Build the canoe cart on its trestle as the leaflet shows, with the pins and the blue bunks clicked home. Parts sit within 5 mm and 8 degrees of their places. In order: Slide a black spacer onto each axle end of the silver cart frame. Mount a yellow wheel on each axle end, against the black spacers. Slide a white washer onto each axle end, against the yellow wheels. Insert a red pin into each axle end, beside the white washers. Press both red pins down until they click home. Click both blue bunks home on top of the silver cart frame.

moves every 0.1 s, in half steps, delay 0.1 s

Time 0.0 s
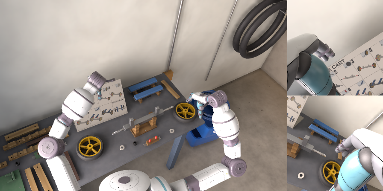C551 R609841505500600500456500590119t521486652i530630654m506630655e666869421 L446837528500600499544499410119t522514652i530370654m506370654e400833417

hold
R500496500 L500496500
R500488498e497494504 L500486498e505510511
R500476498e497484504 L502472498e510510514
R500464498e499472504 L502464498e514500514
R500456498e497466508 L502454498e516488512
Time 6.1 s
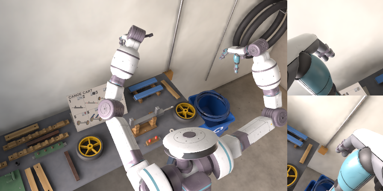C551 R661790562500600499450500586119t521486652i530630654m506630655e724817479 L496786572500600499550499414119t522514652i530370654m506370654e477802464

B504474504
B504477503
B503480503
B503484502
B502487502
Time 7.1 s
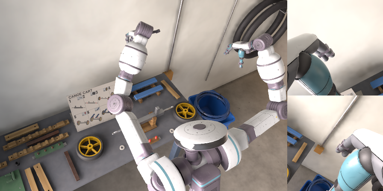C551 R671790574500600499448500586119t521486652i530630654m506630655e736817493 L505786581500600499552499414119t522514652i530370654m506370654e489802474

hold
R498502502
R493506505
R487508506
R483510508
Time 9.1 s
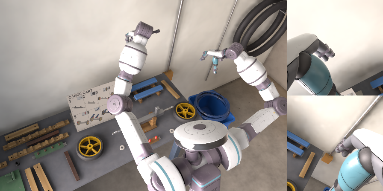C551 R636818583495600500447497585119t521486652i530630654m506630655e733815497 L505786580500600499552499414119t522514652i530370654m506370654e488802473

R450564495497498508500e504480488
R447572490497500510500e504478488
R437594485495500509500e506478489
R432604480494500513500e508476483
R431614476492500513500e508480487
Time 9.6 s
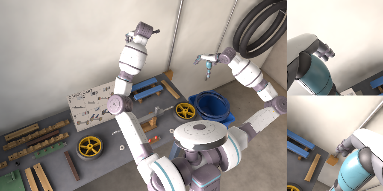C551 R627828582492600499446496584119t521486652i530630654m506630655e732814497 L505786580500600499552499414119t522514652i530370654m506370654e489802474

R434626468490500515500e508484485
R442620465490500515500e510492485
R453606463490500515500e510494485
R467584465490500513500e508498489
R478566471492500511500e505506493
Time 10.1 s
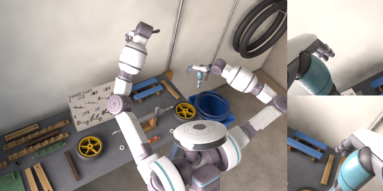C551 R614851575482598492446497584119t521486652i530630654m506630655e734810495 L505786581500600499552500414119t522514652i530370654m506370654e489802474

R481554475493500509500e507506493
R484552473493502509500e505502493
R486546474493502507500
R488542474493502507500e503498494
R489536476493500507500e505496493
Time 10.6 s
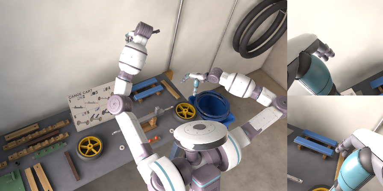C551 R609864568475596487447498585119t521486652i530630654m506630655e735810493 L505786581500600499552499414119t522514652i530370654m506370654e489802474

R493534477493500507500e505500493
R495528479495502505500e505500493
R494522483495502505500
R494520485495500505500
R496518487
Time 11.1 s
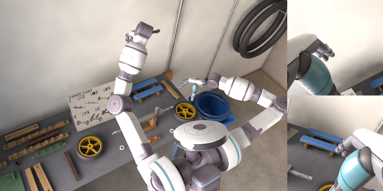C551 R607871563470594482448499585119t521486652i530630654m506630655e736810491 L505786580500600499552500414119t522514652i530370654m506370654e489802474

R497512492498500502500e505504497
R499506496
R500502498
hold
hold
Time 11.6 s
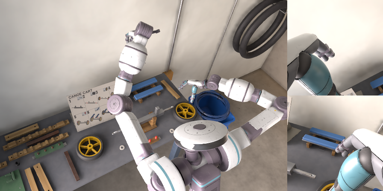C551 R607874561469593481448500585119t521486652i530630654m506630655e736810491 L505786580500600499552499414119t522514652i530370654m506370654e489802474

hold
hold
Li498500500m500512500
Li495500500m500541491
Li493500499m501566465
Li494500499m502557445
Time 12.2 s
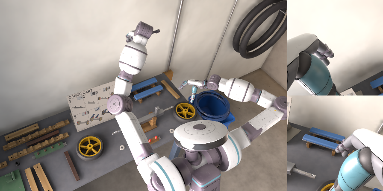C551 R607874561469593481448500585119t521486652i530630654m506630655e736810491 L505786580500600499552499414108t522514652i526371653m506400650e489802474

Lm501531456
Lm500509479
Lm501502490
hold
hold
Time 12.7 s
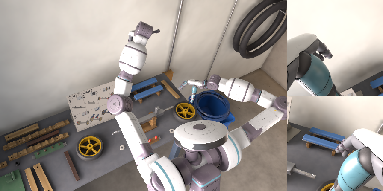C551 R607874561469593481448500585119t521486652i530630654m506630655e736810491 L505786580500600499552500414086t522514652i522371653m508445596e489802474

Rm500499500
Ri497500500m500482500
Ri494500500m500450485
Ri493500499m502434457
Ri495500499m503448443
Rm503476457
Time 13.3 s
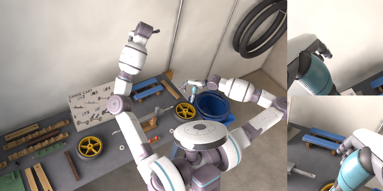C551 R607874561469593481448500585097t521486652i524629653m506578637e736810491 L505786580500600499552499414086t522514652i522371653m508445593e489802474

hold
Rm500499494
hold
hold
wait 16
R478506487500502500500t500501500i499495501 L480514485t500499500i500505501e466506481
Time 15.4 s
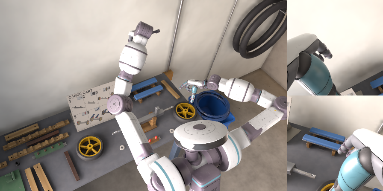C551 R607874561469593481448500585085t521486652i522629653m508555593e736810491 L505786580500600499552500414086t522514652i522371653m508445593e489802474

R454514471t500504501i499489502 L460530468500498500500t500496501i500511502e431506460
R429518460500508500500t500507501i500486502 L438544453500496498500t500493502i500513502e404508438
R415514458500514498500t500509501i500487501e461642549 L427548445502494498500t500491501i500513501e402514433
R407512456501518496500t500510500i500489500e439662562 L424550441503492496500t500489500i500511500e411532433
R403512456501518496500t500510500i500490500e413660568 L426556441503490496500t500489500i500511500e422548438
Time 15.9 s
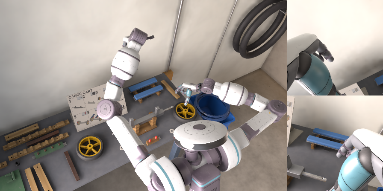C551 R594877554468593482453501588070t522494653i521614655m508555593e732830498 L495794572499600500554501416071t522507654i522385655m508445593e472804463

R404514454501520496500t500511500i500490500 L426558441501490496500t499490500i499510500
R400514451501522496500t500511500i500489500 L424558441500488498500t500490500i500511500
R398510447501524494500t500511500i500489500 L422558438500488498500t500490500i500511500
R399506445501526494500t500511500i501489500 L420558436502488498500t500490500i501511500
R402504439503526494500t499511500i500495500 L420556436503488496500t500490500i500505500e444546427
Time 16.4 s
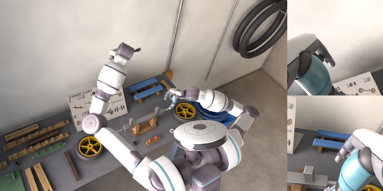C551 R570880542467594488470502595045t522510653i521597655m508555593e705866514 L476808557501600503562502422046t522490653i522403655m508445593e454818447

R404506434503526494500t499511500i500496500e331566553 L422558436503488496500t500490500i500504500
R412510427501526494500t500499500e332554543 L422556436502486498500t500490500
R420518422501526494500t501510499i502485498m500500498e345526538 L424556439502486498500t500496499i501509499m500500499
R438524426501524494500t501500500i500499500m500500499e378496537 L433550446500488498500t500501500i500501500
R454526437501518494500t500504500m500500501e412472534 L444540456500490498500t500499500
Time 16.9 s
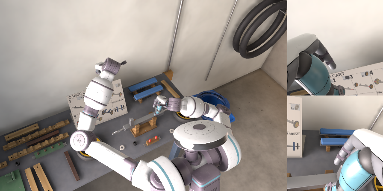C551 R546882525469595497493501600029t521521653i522588654m508554593e665882527 L455823540502600506571503429027t521476653i522411655m508445593e440830427

R465528447499514496500m500500501e436442539 L455534461502492498500t500498500
R469534447498514498500t500502500e442408550 L457534463502492498500t500497500
R469538445498516498500e432388555 L449538458502490498500
R468542441499516496500e415388546 L442542455502488498500
R463548434499516496500e392394535 L435548448502488498500
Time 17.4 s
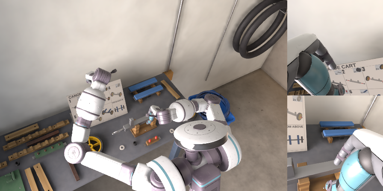C551 R537890510471596502509500600026t522525653i522590655m509554593e646865538 L442833530503600508576503436026t522475653i522410655m508445592e434837412

R460556428499518496500e370406520 L429550443502486498500
R460566424499516496500e364436503 L424558439502486498500
R462568424499512496500e372468488 L422558438504486499500
R464570428e392502478 L422556436504484499500
R466570439498502498500e415528474 L424556437504484499500
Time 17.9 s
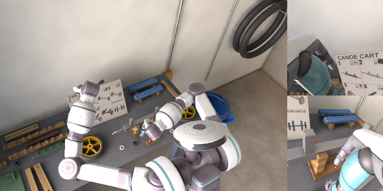C551 R527905492474596507523500597026t522526653i522590655m509554593e614846541 L424846515503599511584503445026t522474653i522410655m508445592e430844392

R474566458e445538476 L424556439502484498500
R480554483e474532484 L424556439502484498500e501524425
R490538499e495520493 L424556439504484499500e502524428
Re502508498 L426558439504484499500
L424554437504484499500
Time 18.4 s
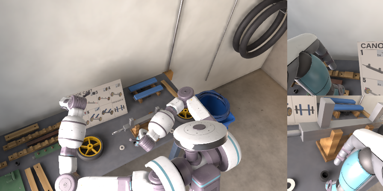C551 R521920483475597506524500597026t522526653i522590655m509554593e601853536 L404861499503599514591503458026t522474653i522410655m508445592e429850372

L424556437504486499500
L422558436504486499500
L422558438504486499500
L422558438502484498500
L424558439502484498500
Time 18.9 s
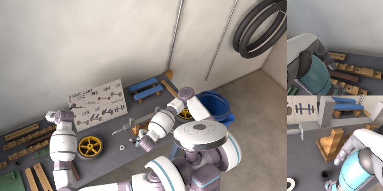C551 R521921483475597506524500597026t522526653i522590655m509554593e602853537 L384875483503598518595503470026t522474653i522410655m508445592e431850354

L424556439504486499500e507490451
L424556437504486499500e507486454
L424556437504486499500
L424558439504486499500
R500502500 L422558438502486500500
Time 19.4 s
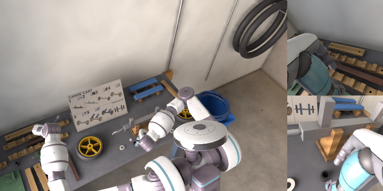C551 R521921483475597506524500597026t522526653i522590655m509554593e602853537 L364890467502598522599501483026t522474653i522410655m508445592e432849343

L424556439502488500500
L424556439502488500500
L424556437504488501500
L424556437504488501500e501504494
L422558436502488500500e500506502
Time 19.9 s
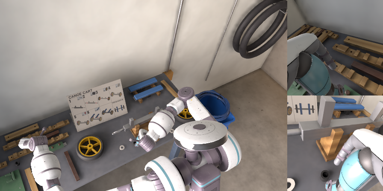C551 R521921483475597506524500597026t522526653i522590655m509554593e602853536 L344905451501597524600501494026t522474653i522410655m508445592e434850339

L424554441502490500500
L429552445502492500500
L440544453502494500500
L455534463
L473520478
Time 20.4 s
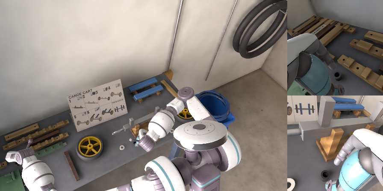C551 R521921483475597506524500597026t522526653i522590655m509554593e602853537 L326919436500597526600499502026t522474653i522410655m508445592e434853341

L489508490
hold
hold
hold
hold
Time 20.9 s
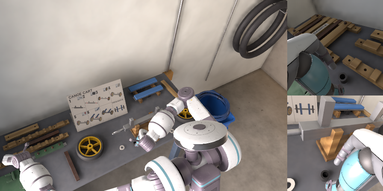C551 R521921483475597506524500597026t522526653i522590655m509554593e602853537 L322921433500597526600500502026t522474653i522410655m508445592e434854342

R495526507 L487526504
R488550512e503518496 L477550509
R486560514e499522494 L480562513498498500500
R484548510t500502500i500498500e495516493 L486550514t500498500i500502500
R491536505t500505500i501495500 L495538509t500495500i501505500
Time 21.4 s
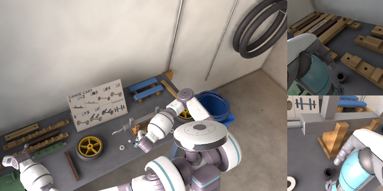C551 R519929485475597506524500597026t522526653i522590655m509554593e602856536 L319929434500597526600499502026t522474653i522410655m508445592e434859348

R496524501t500508500i501492500 L499524506t500492500i501509500
R500512500t499510500i501490500 L502510502t500490500i501510500m500500501
Rt500510500 Lt499489500i500505500
Rt500503500i501495500 Lt499497500i500505500
Ri500497499 Lt500499499i500505499
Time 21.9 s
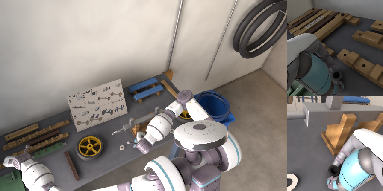C551 R518935486475597506524500597011t521536653i523580655m509554593e601859535 L318935436499597525600500503012t522465654i523419655m508446593e434862352

Rt501506498i502490497m500500497 Lt501494498i502512497m500500496
Rt501514496i502485496m500499496 Lt502485496i503516495
Rt502517495i503484495m500500496 Lt502483495i503516495m500500496
Rt502517495i502484495m500500496 Lt502481495i502517495m500500496
Rm500500496 Lt502482495m500500496
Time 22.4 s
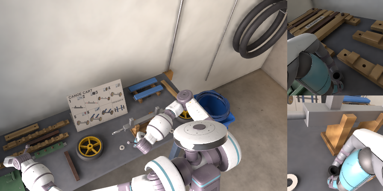C551 R518934486475597506524500597009t521537653i524578655m509554589e601859535 L318935436499597525600500503010t521464653i524422655m509445589e434862352

Ri502483495m500500496 Lm500500496
R500498500m500500496 L498498500i503517495m500500496
R500486500 L498486500
R502470502498502500500m500500496 L502472500502500500500m500500496
R515452510492504503500e530476516 L521456505503500494500
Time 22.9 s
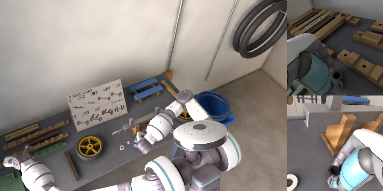C551 R518934486475597506524500597008t521537653i523578655m509554583e601858535 L318934436499597525600500503010t522464653i524422655m509445583e434862352

R534440517483508508500e565470527 L547452511504498486500m500499497
R556434532476514513500t503516496m500501498e610470534 L572448516505496480500
R572440545471516516500e645476531 L592452523507494477500
R580450550469518518500e664478524 L599454526508494473500
R580462548469518518500e670482510 L603462527508494471500e501468466
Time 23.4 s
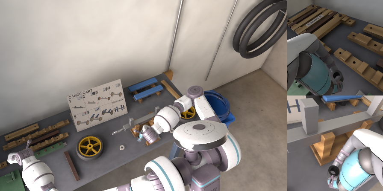C551 R527919492467594494532517593009t521537653i523577655m509555579e622852541 L331922439509595530599489506010t522464653i524422655m509444579e434855342

R576470547469518516500e670482496 L601462527509494469500e500468472
R574476547469516516500e670482484 L602466525509492467500e501474476
R574484547469516518500e667482473 L602470525509492465500e503482482
R574486547469518518500e661480462 L603472527509494463500e501484482
R574488547469518516500e652476453 L603472529511494463500
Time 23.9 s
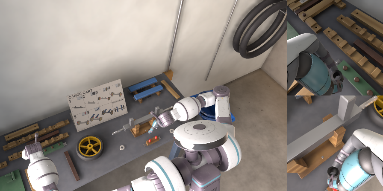C551 R546911503451584476540547579009t521537653i524577655m509555579e665847540 L358913446530587538592463511010t522464653i524422655m509444579e435848334

R572490547469516516500e643472444 L603474529511492463500
R570492544469516518500e636470437 L603478527510492461500
R570494544467518518500 L605482527510492461500
R570494544467518516500 L607488529510492461500
R570494546469518516500 L607488529511492463500
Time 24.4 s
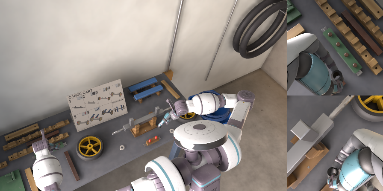C551 R564908514434566464542572555009t521537653i524577655m509555579e701841525 L386906454551570549576436513010t522464653i524422655m509444579e435844330

R568498546469516518500 L607494529511492463500
R570498548469516518500 L607496529509492463500
R570498550469518516500 L609502532510492461500
R570500550469518516500 L609506532511492463500
R569502554469518518500 L609512532511492465500
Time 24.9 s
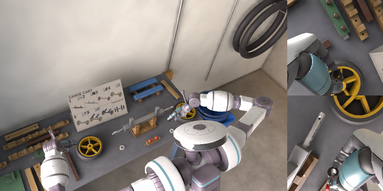C551 R582906526420545460537589526009t521537653i524577655m509555579e723834508 L414903462565547559551415511010t522464653i524422655m509444579e437844326

R570502559469518518500 L609514532511492465500
R567504566469518518500 L611518532511492467500
R562508576471516516500 L610522534509492467500
R543514583471516516500t503517495i502484495 L608524534509494469500e503528508
R522518586474514514500 L606528533508494471500t503483495m500500499e505534509
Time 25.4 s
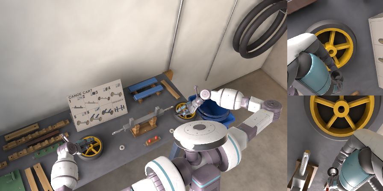C551 R599906542409521465524597496009t521537653i524577655m509555579e731830500 L442906470570522568524403506010t522464653i524422655m509444579e438848325

R494520568478512511500 L600528533508494475500
R480518544485508508500 L595528530507494477500
R479510517 L578520521507496483500
R491502505 L559514514504498488500
R500498500500502500500 L531506509503498494500
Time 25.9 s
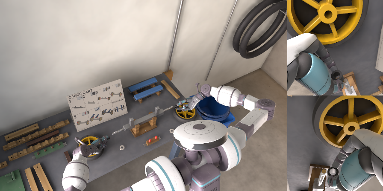C551 R598909558405507470514597478009t522537653i523577655m509555579e725835506 L467912478570502572503400501010t523464653i524422655m509444578e440858327

hold
hold
hold
hold
R498502502502508498500
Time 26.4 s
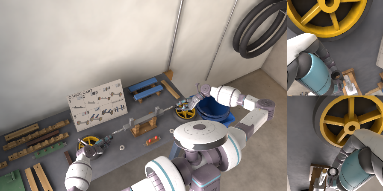C551 R598909558405507471514597478009t522537653i523577655m509555579e725835506 L471913480569500572500400499010t523464653i524422655m509444578e440860328

R495504503505518495500
R493506505505524493500 L497500506
R491508505503526492500 L494500511498500502500
R491508505503524494500 L492500517
R493506503503522494500 L492500517
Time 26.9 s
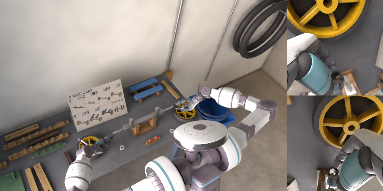C551 R597911559402512486515597478009t522537653i523577655m509555579e727834503 L470913481569500572501400500010t523464653i524422655m509444578e440861329

R494506501503516496500 L496500516500500502500
R490504499502508498500 L502500514
R488502496 L508500513
R485500494 L512500512
R483500492 L515500510t500484495
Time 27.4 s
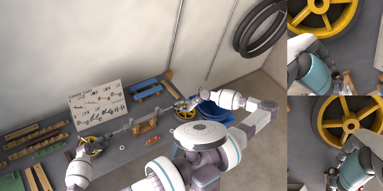C551 R595912560401514497515597479009t522537653i523577655m509555579e728833502 L470913485569502572502400500010t523464653i524422655m509444578e440864332

R485500490 L515500508
R491500493 L509500505
hold
hold
hold
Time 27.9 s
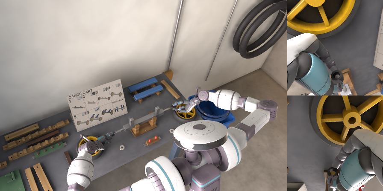C551 R592912558401514497515597479009t522537653i523577655m509555579e728834503 L473913486569502572502400500010t522464653i524422655m509444578e440866334

R485500492e495496507 L515500508
R468500481 L534498519
R452498471500500498500 L548498529
R446500468 L554498534
R448500468 L552500532
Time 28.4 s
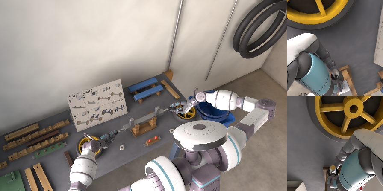C551 R585912554401515497515597479009t522537653i523577655m509555579e726834505 L480912491569501572502400500010t522464653i524422655m509444578e440869337

R457500474 L545500527500498500500
R469498479 L534500519
R476498484 L526500514
R484500488 L519498511498500502500
R487500490 L515500508
